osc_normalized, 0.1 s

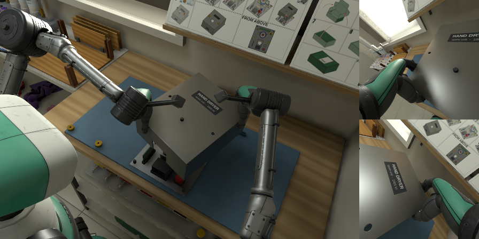R 660 -64 243, 5 13 -99, 70 71 13, 62, tips 9 8 124, 21 91 125, 6 79 124, -10 42 59, -21 41 54. L 443 87 241, 14 6 -99, -53 -84 -12, 66, tips 5 -6 123, 22 -91 125, 6 -83 125, -10 -42 58, -22 -41 52. Base. Camera 174 -356 811, 44 50 -75, 78 -63 4

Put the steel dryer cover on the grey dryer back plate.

[0.011, 0.115, 0.001, 0.000, 0.004, 0.120, 0.03, 0.000, -0.027, 0.007, 0.001, 0.013, 0.003, 0.000, 0.013, 0.005, 0.000, 0.000, 0.000, 0.000, 0.000, 0.000, -0.041, 0.014, 0.004, 0.003, 0.001, 0.113, -0.07, -0.001, -0.024, 0.000, 0.000, 0.000, 0.000, 0.000, 0.000, 0.000, 0.000, 0.000, 0.000, 0.000, 0.000, 0.000, 0.000, 0.000, 0.000]
